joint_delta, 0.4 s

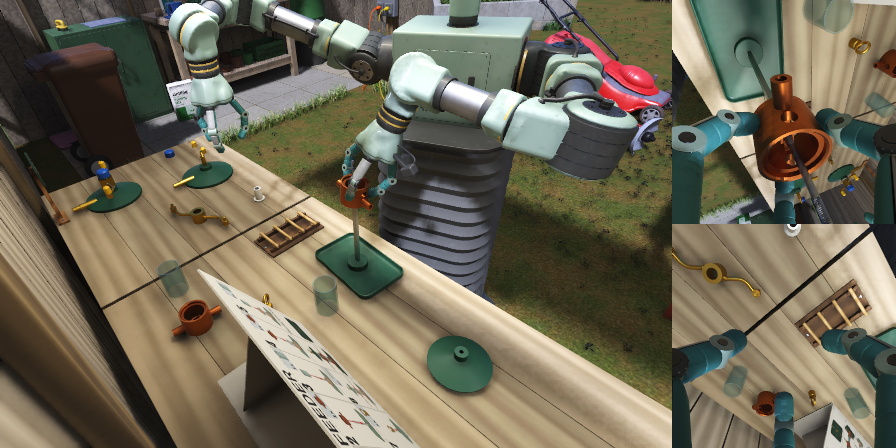R joints -18 113 23 109 -101 105 84, 378 -452 271, 0 0 -100, 0 100 0, 69, tips 0 -43 146, 37 21 146, -37 21 146. L joints 92 13 -81 120 -126 93 81, 387 -97 224, 15 -40 -90, 99 3 15, 54, tips 0 38 146, 27 -15 146, -32 -18 146. Torso joints 394. Base. Camera 1000 211 663, -68 -41 -61, -47 88 -7

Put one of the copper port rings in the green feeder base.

R500500500500500500500501t500500500i500500500m500500500 L495491477498483505507485t500485496i484510494m519513493 B500500500
